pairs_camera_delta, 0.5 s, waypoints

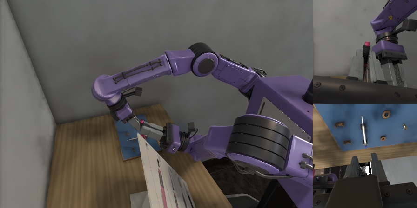R -79 80 748, 45 63 63, -38 -51 77, 26. L -40 81 627, -91 -36 -19, 4 -55 83, 12. Base. Camera 585, -1 -83 -55

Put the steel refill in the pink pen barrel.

R: position x=+0 y=+25 z=+22 rotation rx=+0.8 ry=+4.7 rz=+1.1 | L: position x=+1 y=+0 z=+0 rotation rx=+0.0 ry=-0.1 rz=+0.1 grip=-12 | base forward=+0 left=+0 turn_left=+0.0
